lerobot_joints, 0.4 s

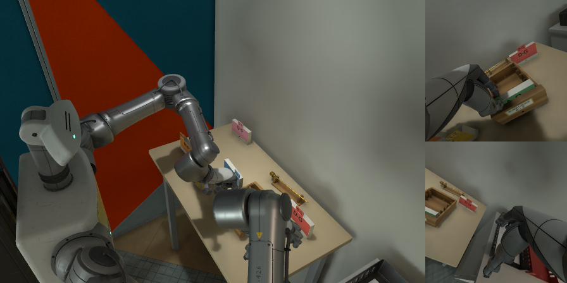R joints 56 80 -17 123 -100 97 -129, 491 -289 289, 0 0 -100, 100 0 0, 104, tips 9 -10 133, 25 112 135, 7 113 135, -11 113 131. L joints 89 41 -77 121 -130 94 -71, 538 28 112, 13 -5 -99, -98 -17 -12, 4, tips 16 -36 134, 17 -64 135, 7 -49 69, -11 -45 63. Torso joints 614. Base. Camera 176 -664 995, 31 71 -63, 92 -39 1
{"right_j1.pos": 56.3, "right_j2.pos": 80.0, "right_j3.pos": -17.0, "right_j4.pos": 122.9, "right_j5.pos": -99.9, "right_j6.pos": 97.3, "right_j7.pos": -129.0, "right_grip.pos": 100, "right_thumb_x.pos": 8.8, "right_thumb_y.pos": -9.9, "right_thumb_z.pos": 133.1, "right_index_x.pos": 24.9, "right_index_y.pos": 112.2, "right_index_z.pos": 134.9, "right_middle_x.pos": 6.5, "right_middle_y.pos": 112.7, "right_middle_z.pos": 135.4, "right_ring_x.pos": -11.4, "right_ring_y.pos": 113.1, "right_ring_z.pos": 131.4, "left_j1.pos": 88.9, "left_j2.pos": 41.3, "left_j3.pos": -77.5, "left_j4.pos": 120.5, "left_j5.pos": -129.6, "left_j6.pos": 93.8, "left_j7.pos": -71.5, "left_grip.pos": 4, "left_thumb_x.pos": 16.3, "left_thumb_y.pos": -36.3, "left_thumb_z.pos": 133.6, "left_index_x.pos": 17.0, "left_index_y.pos": -63.9, "left_index_z.pos": 134.9, "left_middle_x.pos": 6.8, "left_middle_y.pos": -48.6, "left_middle_z.pos": 69.3, "left_ring_x.pos": -11.2, "left_ring_y.pos": -45.1, "left_ring_z.pos": 62.8, "t1.pos": 614.0, "forward.pos": 0.0, "left.pos": 0.0, "turn_left.pos": 0.0}

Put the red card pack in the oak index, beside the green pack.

{"right_j1.pos": 56.2, "right_j2.pos": 80.0, "right_j3.pos": -16.9, "right_j4.pos": 122.9, "right_j5.pos": -99.9, "right_j6.pos": 97.3, "right_j7.pos": -129.0, "right_grip.pos": 100, "right_thumb_x.pos": 8.8, "right_thumb_y.pos": -9.9, "right_thumb_z.pos": 133.1, "right_index_x.pos": 24.9, "right_index_y.pos": 112.2, "right_index_z.pos": 134.9, "right_middle_x.pos": 6.5, "right_middle_y.pos": 112.7, "right_middle_z.pos": 135.4, "right_ring_x.pos": -11.4, "right_ring_y.pos": 113.0, "right_ring_z.pos": 131.4, "left_j1.pos": 90.8, "left_j2.pos": 42.0, "left_j3.pos": -75.9, "left_j4.pos": 119.9, "left_j5.pos": -126.9, "left_j6.pos": 94.1, "left_j7.pos": -72.9, "left_grip.pos": 6, "left_thumb_x.pos": 15.8, "left_thumb_y.pos": -34.3, "left_thumb_z.pos": 134.5, "left_index_x.pos": 16.6, "left_index_y.pos": -67.1, "left_index_z.pos": 135.1, "left_middle_x.pos": 6.8, "left_middle_y.pos": -47.4, "left_middle_z.pos": 78.4, "left_ring_x.pos": -11.2, "left_ring_y.pos": -43.7, "left_ring_z.pos": 69.8, "t1.pos": 614.1, "forward.pos": 0.0, "left.pos": -0.1, "turn_left.pos": 0.0}
